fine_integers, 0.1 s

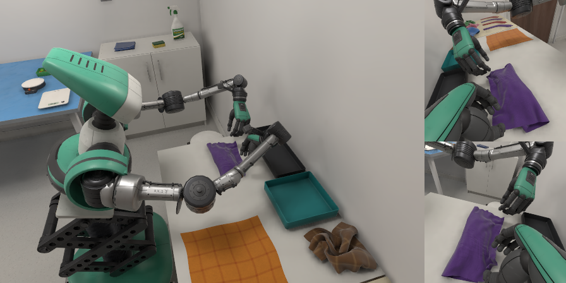R 610 -81 77, -41 0 -91, 14 99 -6, 43, tips 15 18 124, 21 76 125, 4 76 125, -13 77 122, -28 79 109. L 609 102 76, -39 -1 -92, -13 99 5, 23, tips 15 -28 124, 21 -66 125, 4 -66 125, -13 -67 121, -27 -69 110. Base. Camera 333 -831 802, 15 77 -63, 97 -24 -5
60961,-8126,7736,-2128,-27163,417,4321,1471,1801,12438,2098,7608,12528,410,7636,12498,-1270,7654,12209,-2765,7880,10930,60874,10156,7586,1906,-27319,-254,2346,1475,-2759,12421,2125,-6614,12513,384,-6596,12506,-1262,-6654,12128,-2707,-6899,10956,0,0,0

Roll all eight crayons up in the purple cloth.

59900,-7893,8933,-3874,-27690,505,7191,1472,117,12439,2098,9184,12529,410,9210,12498,-1270,9229,12160,-2665,9098,10830,59904,11791,9073,2986,-28098,-248,2322,1488,-2737,12423,2122,-6581,12512,386,-6602,12503,-1259,-6660,12124,-2702,-6918,10957,18,0,0
